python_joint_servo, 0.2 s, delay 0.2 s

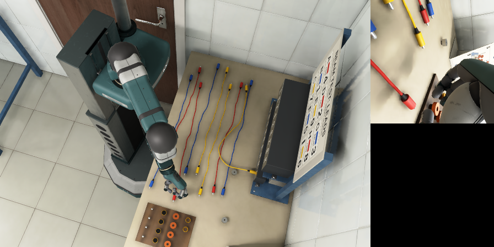R joints 37 79 120 -68 -50, 385 -268 864, 1 -59 -81, 100 1 0, 13, tips 18 27 106, 17 67 107, 7 44 74. Torso joints 877. Base. Camera 575 -499 2420, -18 33 -93, 88 47 -1
arm.servo_j([0.651, 1.377, 2.086, -1.191, -0.878])
arm.gripper.move(0.013)
arm.move_thumb(0.018, 0.027, 0.106)
arm.move_index(0.017, 0.067, 0.107)
arm.move_middle(0.007, 0.044, 0.074)
torso.move(0.877)
base.move(0.000, 0.000, 0.000)

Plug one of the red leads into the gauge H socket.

arm.servo_j([0.652, 1.476, 1.990, -1.195, -0.879])
arm.gripper.move(0.012)
arm.move_thumb(0.018, 0.029, 0.106)
arm.move_index(0.018, 0.064, 0.107)
arm.move_middle(0.006, 0.043, 0.073)
